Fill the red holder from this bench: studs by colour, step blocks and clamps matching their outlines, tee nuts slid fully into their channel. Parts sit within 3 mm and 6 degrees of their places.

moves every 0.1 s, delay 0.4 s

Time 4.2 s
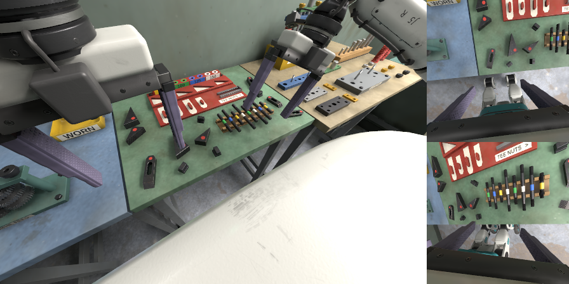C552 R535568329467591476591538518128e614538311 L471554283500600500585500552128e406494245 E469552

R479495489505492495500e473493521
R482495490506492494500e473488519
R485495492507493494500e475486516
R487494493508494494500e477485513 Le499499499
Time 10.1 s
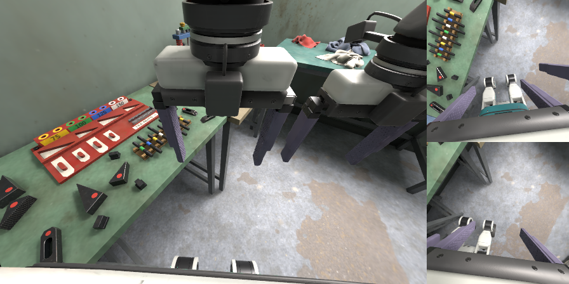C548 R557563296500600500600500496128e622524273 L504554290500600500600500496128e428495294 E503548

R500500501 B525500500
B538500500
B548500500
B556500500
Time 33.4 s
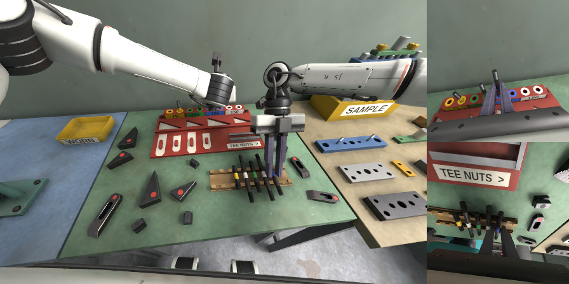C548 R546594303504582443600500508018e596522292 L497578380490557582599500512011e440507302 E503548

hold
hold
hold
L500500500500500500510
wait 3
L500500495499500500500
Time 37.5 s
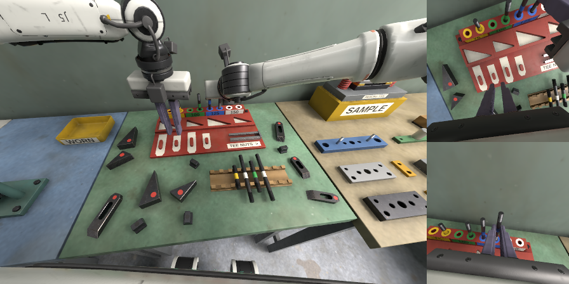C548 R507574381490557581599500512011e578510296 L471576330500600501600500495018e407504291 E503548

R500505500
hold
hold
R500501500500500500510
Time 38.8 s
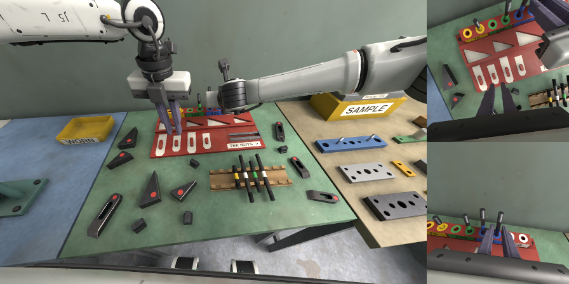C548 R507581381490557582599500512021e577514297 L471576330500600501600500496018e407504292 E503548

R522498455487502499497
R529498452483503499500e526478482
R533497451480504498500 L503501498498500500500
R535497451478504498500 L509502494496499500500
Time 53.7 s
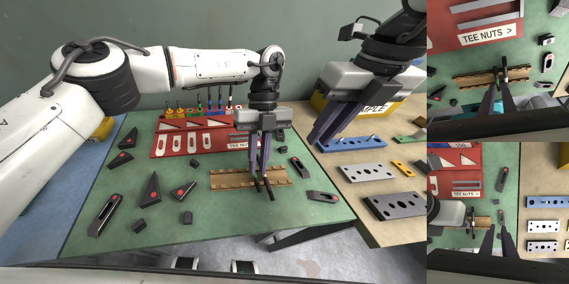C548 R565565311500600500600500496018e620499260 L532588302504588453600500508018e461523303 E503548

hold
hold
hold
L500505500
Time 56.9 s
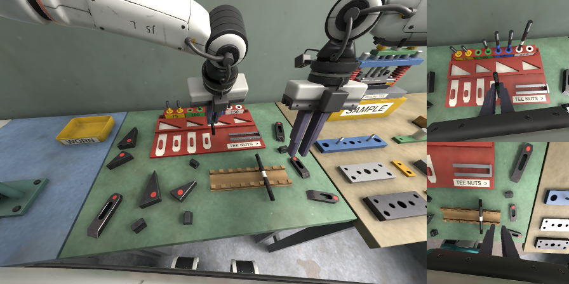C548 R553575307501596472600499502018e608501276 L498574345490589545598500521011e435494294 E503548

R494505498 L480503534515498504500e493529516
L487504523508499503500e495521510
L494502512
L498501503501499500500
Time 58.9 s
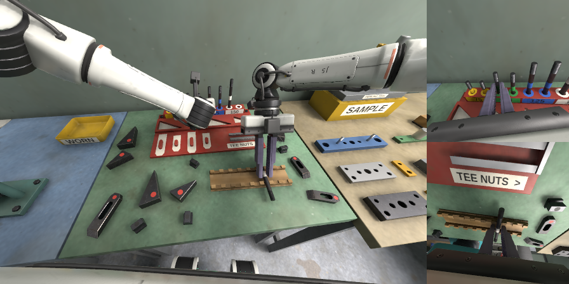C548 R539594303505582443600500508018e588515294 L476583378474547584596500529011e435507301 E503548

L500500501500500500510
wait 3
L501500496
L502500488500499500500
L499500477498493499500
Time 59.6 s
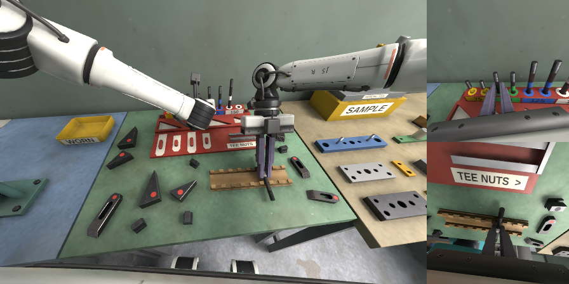C548 R539594303505582443600500508011e588515294 L476583378474547584596500529017e435507301 E503548

L492500465493484497500
L482500460490476495532
L473501463488469493500
R500495500 L468501467487465490500
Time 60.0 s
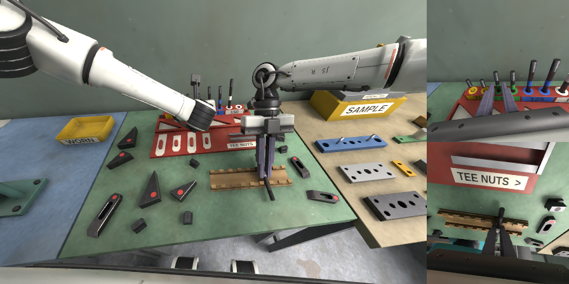C548 R539594303505582443600500508011e588515294 L476583374473547584595500531021e437506301 E503548

R500487500 L466501469488463488500
R499477507504500500500e500484495 L465501468490462486500
R498467521512500501500e501473490 L465501468491462485500
R495465534520499502500 L465501468494463484500
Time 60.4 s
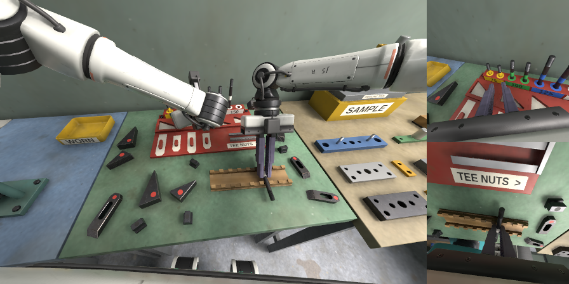C548 R539594303505582443600500508011e588514294 L468583358450562560576499565029e436506301 E503548

R494472544526499502500 L465501468496463484500
R494480549530499502500 L464501468498463483500e448502482
R493484552532499503500 L465501468501463483500
R493487552532499503500e508483486 L467501469503464484500
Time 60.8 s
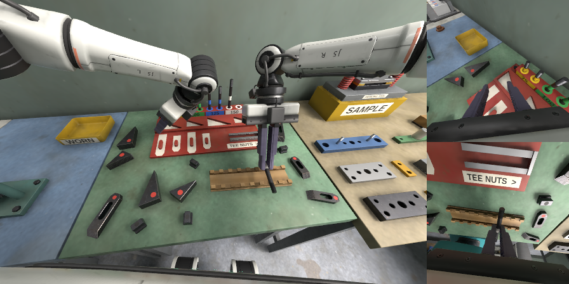C548 R538582309504589454600500508011e589505290 L452584344444581518529499596053e423508300 E503548

R494489553532500503500e507485487 L469503471505466486500
R494491554532500503500e507490489 L475506477505472489500
R494491554532499503500e506494492 L484508485503482493500
R494492555532499503500e503496496 L492507493501492497500
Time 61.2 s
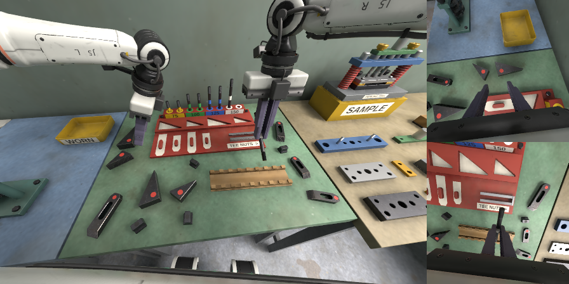C548 R535574331500600498600500510011e592496284 L437584329465593491472499596053e398510289 E503548

R494493555532499504500e499499501 L497504498
R493495553530499504500 L499501500500500501500
R493497550526499503500 L499500500
R493501542519499502500
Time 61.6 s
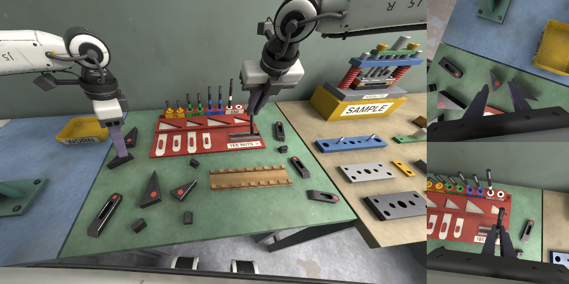C548 R532569355496589545599499510011e594493281 L428587321484598488440500580053e384514277 E503548

R496504530511500501500
R499504517506500501500 L501500500
R501502507
hold
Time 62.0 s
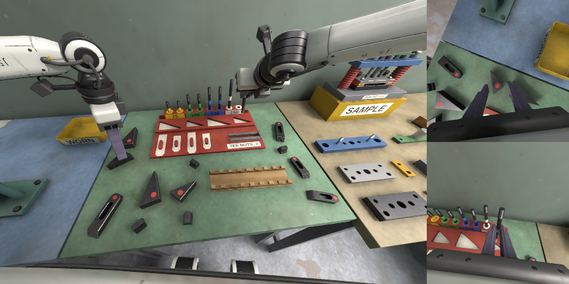C548 R529567377491563577599500512011e591498285 L427588320483598488440500580053e384514277 E503548

hold
hold
hold
hold
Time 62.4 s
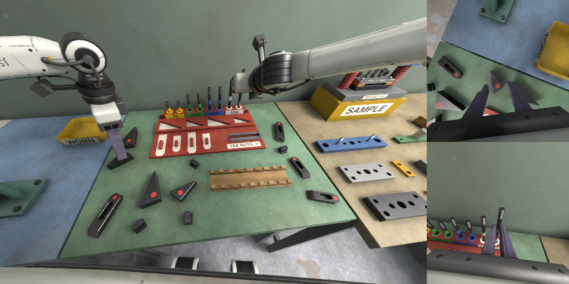C548 R528569384490557581599500512011e590501287 L427588320483598488440500580053e384514277 E503548

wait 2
R500501500 L500505500
R500503500 L500511500500499500500
R500506500 L500513500
R500509500 L500512500
R500513500 L500508500
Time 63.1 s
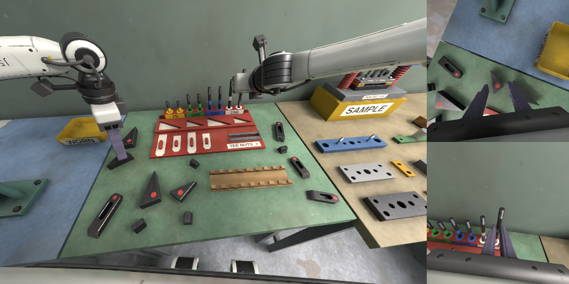C548 R528569383490557581599500512011e590501287 L428588320483598488440500580053e384514278 E503548

R500516500 L500504500500500500460
R500514500 L500502500500500500460
R500510500 L500502500500500500460
R500504500 L500501500500500500460
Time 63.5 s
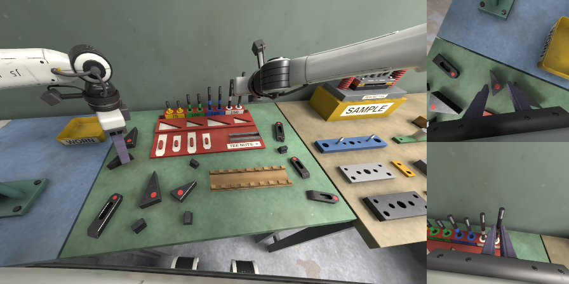C548 R528573384490557581599500512011e590504289 L427593320483598487439500579053e384516278 E503548

L500500500500500500490
L500500500500500500490
L500500500500500500490
hold
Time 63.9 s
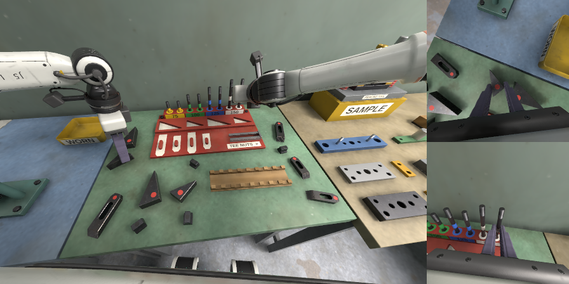C548 R528577384490557581599500512011e590506290 L427594320483598487439500579035e384517278 E503548

hold
hold
hold
R500501500500500500510
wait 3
R500499496 L500496500
R501499488499501500500 L500489500
R498500476497504500500e498490496 L505477504500495500500
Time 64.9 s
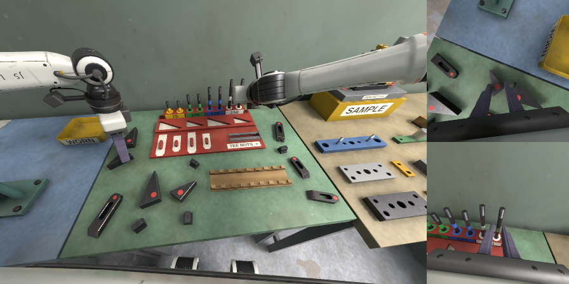C548 R528578384490557582599500512021e591507290 L428594320483598487439500579035e384517278 E503548

R492501462493507499500e489483496 L512467510500485500500
R484502453489511499532e478481499 L522468517500474500500
R478503451485516500500e466482503 L529477522500465500500
R474504451482519501500 L533488525500461500500
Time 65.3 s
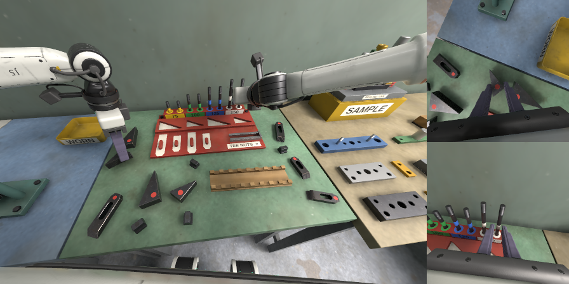C548 R528578380491558581599500511021e591506289 L428591320484598487438500579035e384516278 E503548

R471505450480520503500 L535495527501459500500
R469505449480521505500 L536498527501458500500e530496519
R468504448480521506500 L535499527500458500500e529497516
R468504448481521507500 L535499527501459500500
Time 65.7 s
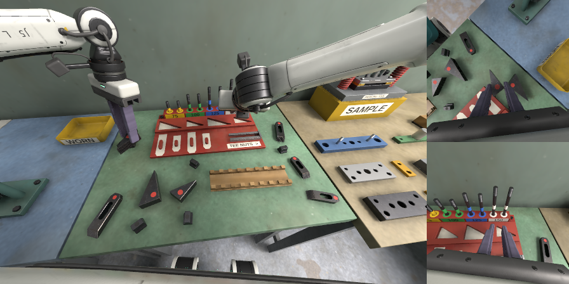C548 R519579357508574567599500488042e578497289 L440579330492598480408501538035e396510287 E503548

R469505448481521509500 L535500527501459500500
R469505448482521511500 L535500527500458500500
R468504448483522513500e492505503 L535502527500457500500
R468505448484522514500 L534506526500459500500
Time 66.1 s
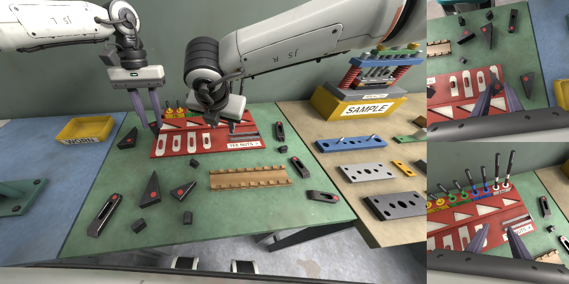C548 R506580334518591538590500457053e564497291 L456578342506598480403500475035e409509294 E503548

R468505448485521515500 L531512524500462500500
R470505450487520516500 L523516518501471500500
R472506454489520516500 L512517510501485500500
R478508463492516513500 L504513503500495500500
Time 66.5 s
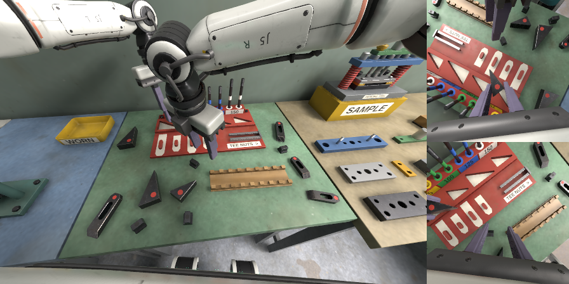C548 R494582314510599511574500432053e559500293 L469579353516598485431500427035e417510298 E503548

R486510477495509509500
R493508489497504505500
R497503496
hold
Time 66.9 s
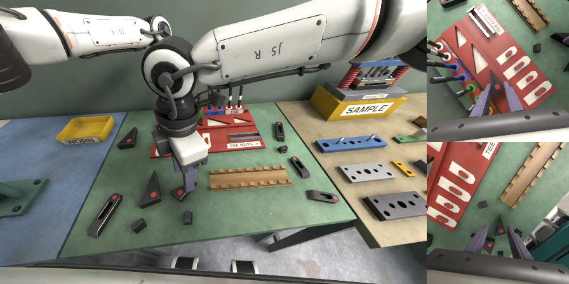C548 R480585291486599493548500412053e563504295 L478587359519598492461500408035e424513302 E503548

R500500500500500500500
L500499500
hold
hold
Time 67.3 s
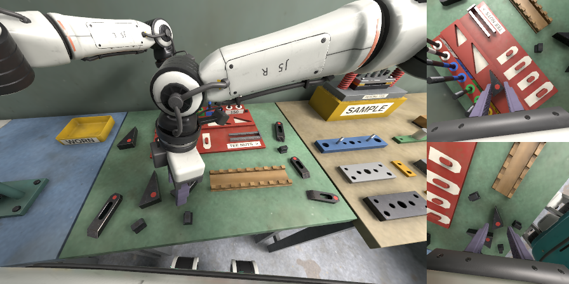C548 R478587288481598491545500410053e564505295 L478587359519598492461500408035e425514302 E503548

R500506500e498499500 L499501501
R500511500 L499503501
R500513500 L499506501
R500512500 L500507500
R500508500 L500506500
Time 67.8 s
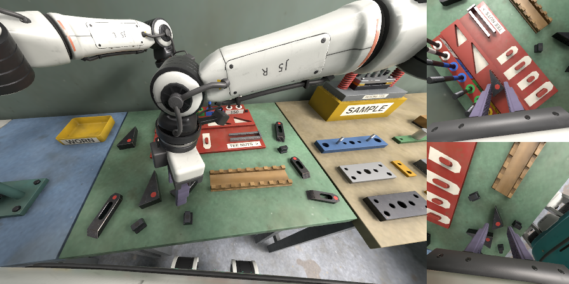C548 R478588288481598491544500410053e564505295 L477587359519598492461500408035e425514302 E503548

R500505500500500500460 L500504500
R500502500500500500460 L499502500
R500501500500500500460
hold
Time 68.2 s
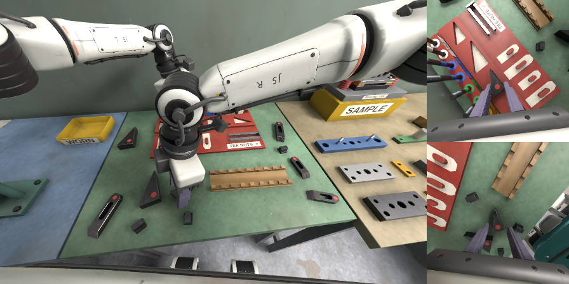C548 R478593288481598491544500410053e563507296 L477590360519598492461500408035e425515302 E503548

hold
R499500500500500500465 L499500500500499500500
hold
L499499500
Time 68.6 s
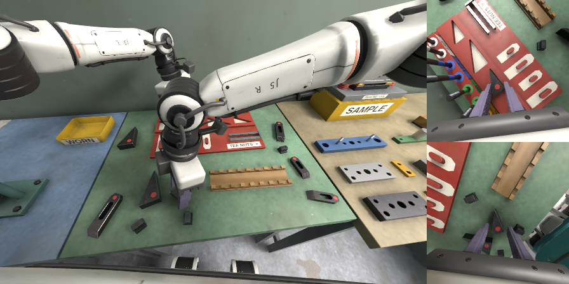C548 R478594289482598491544500410043e563507296 L477591360519598492461500408035e424516302 E503548

hold
hold
L499500500500500500510
hold
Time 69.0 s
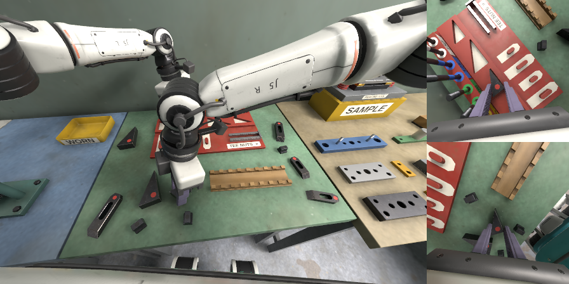C548 R478594289482598491544500410035e563507296 L477591360520598492461500408035e424516302 E503548

R500500499
L501500500
R501495500
R501487500
R505476509500502500500 L500496499
R513468523500507500500 L499489497500501500500
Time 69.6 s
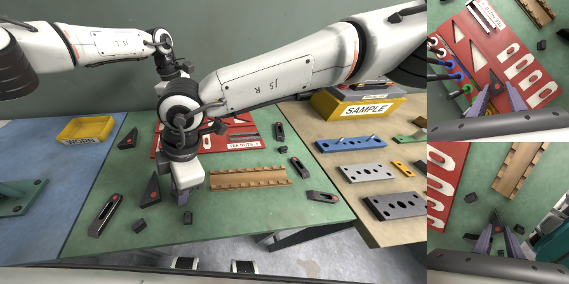C548 R478594289482598491544500410035e563507296 L477591360520598492461500408045e424516302 E503548

R522469536500512500500 L497483487500507500500
R529479546500515500500 L494481470500515500500
R531488551501516500500e525499495 L490485456500522500520
R532495553501517500500e521501495 L488492448500526500500e469485483
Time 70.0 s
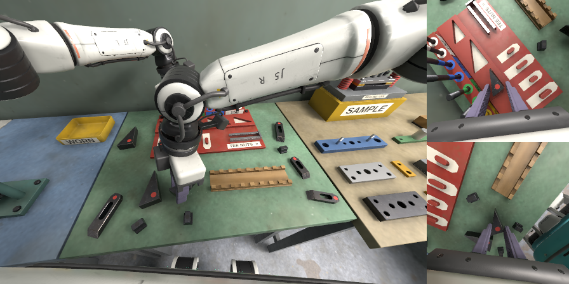C548 R479589290482598491543500410035e565506295 L477591360520598492461500408045e424515302 E503548

R533497554501517499500e517503497 L487498444500528500500
R534499554500517499500e513506499 L487501443499529500500
R533500554500518500500e509506500 L487502443499529501500
R533500555501518500500 L487502444499528501500
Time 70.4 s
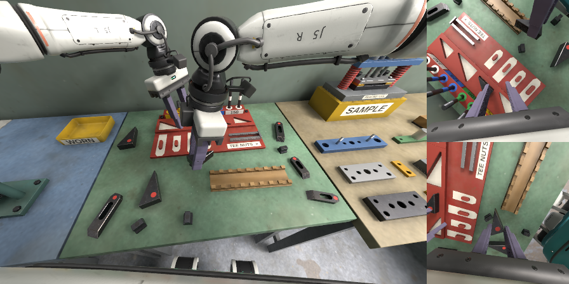C548 R492579312479598495520500402035e579504293 L474583345517598488439501421045e412508296 E503548

R533501553501517499500 L487501444499528500500
R532503552501517499500 L486501444499528500500
R529506549501516500500 L487502445499528500500
R527511545501514500500 L488504448499526500500
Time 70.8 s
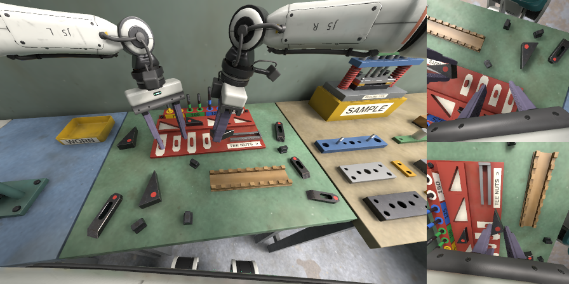C548 R507579336479598500493499400035e583507293 L468584320510598483412500453065e400505288 E503548

R520515535501511499500 L490507458499521500500e492500492
R511517520501506499500 L494508474499513500500
R503513508 L497507487499506500500
R500506502501501500500 L499504495
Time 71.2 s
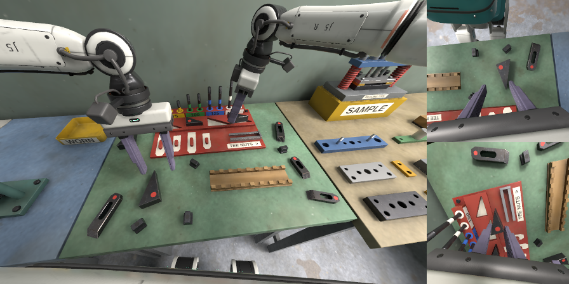C548 R521581358480598505469499405035e580513296 L463584296502598481400500493065e392506282 E503548

L500501499499501500500
hold
R500499500
R500500500 L500503500
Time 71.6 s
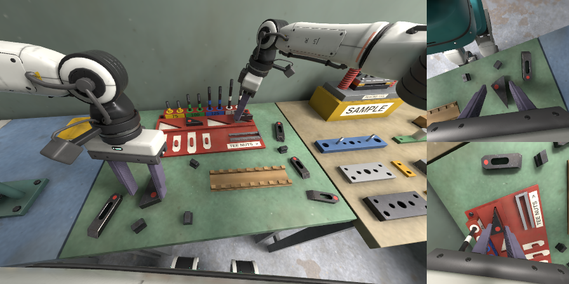C548 R525587366481598507462499408035e578517297 L461587287498598480401500510065e391506280 E503548

R500502499 L500508500
R500504500 L500512500
R500507500 L500512500
R500507500 L500510500
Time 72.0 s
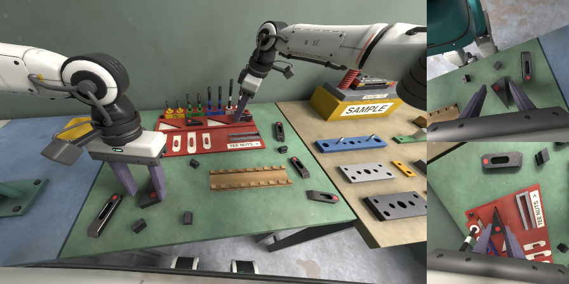C548 R525587366481598508461500408035e579517297 L461587286498598479401501511065e391507281 E503548

R500506499 L500506501
R500503500 L500503500500500500460
R500501500 L500502500500500500460
L500501500500500500460
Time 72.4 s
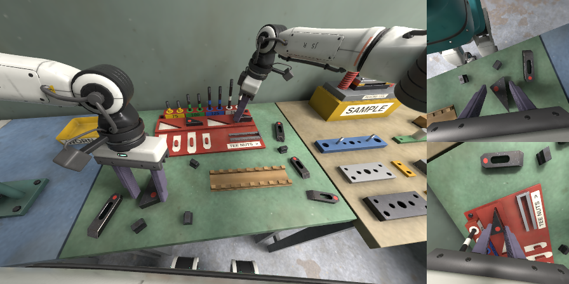C548 R525590366481598508461500408035e579518298 L461592286498598479401500511065e391509282 E503548

hold
hold
L500500500500500500460
L500500500500500500490
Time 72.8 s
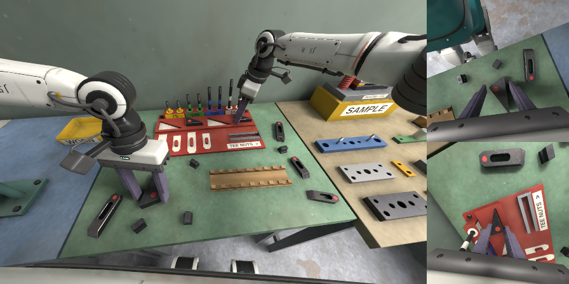C548 R525591366481598508461500408035e579519298 L461594287498598479401500511065e391509283 E503548

L500500500500500501490
L500500500500500501490
hold
hold
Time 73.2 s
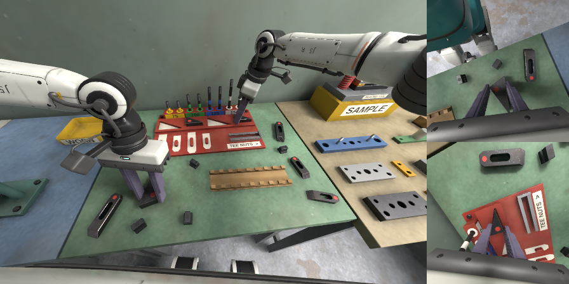C548 R525591366481598508461500408035e579519298 L461594287498598479401501511046e391509283 E503548

hold
hold
R500500500500500500510
hold
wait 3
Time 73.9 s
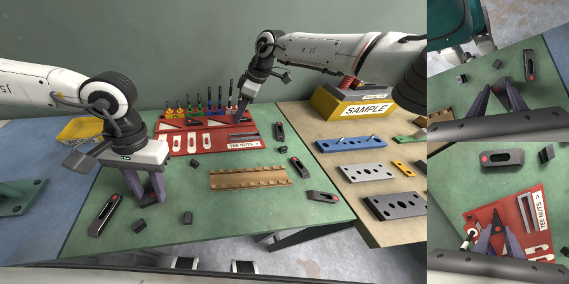C548 R525591366481598508461500408035e579519298 L461594287498598479401500511046e392509283 E503548

hold
R501496499 L500495500
R502489498 L500486500
R507483489500499499500 L499475509501507500500
R516481473499498498500 L497465525501518500500
R525485461499497497497e538479480 L495467539500529500500
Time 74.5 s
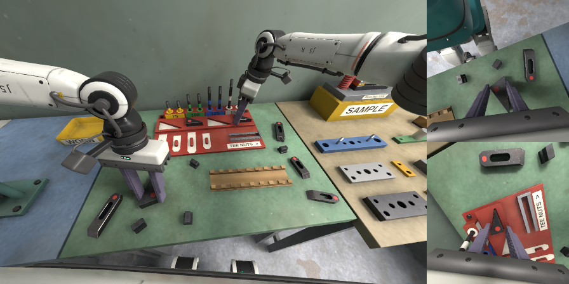C548 R525591366481598508461500408045e579519298 L461594287498598479401500511046e392509283 E503548

R531493453498496497500e542481475 L493479549500537500500e518496513
R533499450498496496500 L491490554500541500500e519501515
R533501449497496496500 L491495556501542500500e518504515
R532501448497496496500 L491498556501543500500e517506514
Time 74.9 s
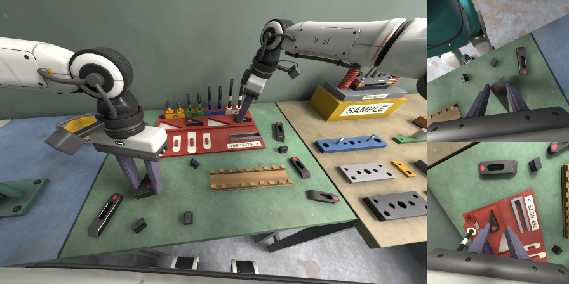C548 R530584358483598507463500407045e590511292 L460582294494598480404500529046e394506284 E503548

R533501448498496496500 L491499556501543500500e516506513
R533502448498496496500 L492500556501543500500e515507512
R533502448497496496500 L492501557502543500500e513507510
R533502449497495496500 L492506556502542500500e511509509
